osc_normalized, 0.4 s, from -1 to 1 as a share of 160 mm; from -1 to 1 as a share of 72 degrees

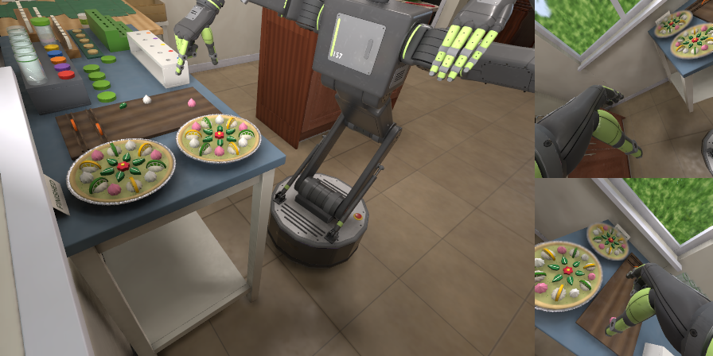R 536 -213 1027, 0 0 -100, 100 0 0, 72, tips 15 -12 123, 15 105 124, 6 43 74, -10 40 66, -22 39 59. L 297 307 1146, 0 0 -100, -100 0 0, 96, tips 15 12 123, 21 -106 124, 4 -106 125, -13 -107 122, -28 -104 102. Base. Camera 981 431 1339, -57 -46 -68, -68 72 8

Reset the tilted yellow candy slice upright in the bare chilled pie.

[-0.089, -0.325, 0.128, -0.002, 0.004, 0.055, -0.49, 0.000, 0.000, 0.000, 0.000, 0.000, 0.000, 0.000, 0.000, 0.000, 0.000, 0.000, 0.000, 0.000, 0.000, 0.000, -0.001, -0.002, 0.001, 0.000, 0.000, 0.000, -1.00, 0.000, 0.000, 0.000, 0.000, 0.000, 0.000, 0.000, 0.000, 0.000, 0.000, 0.000, 0.000, 0.000, 0.000, 0.000, 0.000, 0.000, 0.000]
